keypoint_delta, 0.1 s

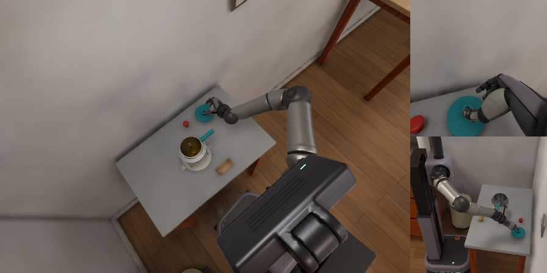R -111 1030 532, -69 72 7, 10 0 99, 27, tips 13 12 104, 12 66 106, 5 37 62, -9 34 55. Base. Camera 1113, -11 93 34, 99 11 0

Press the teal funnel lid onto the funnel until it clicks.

R504506501498498503500498502t500500500i500500500m500500499r500500500 B500500500
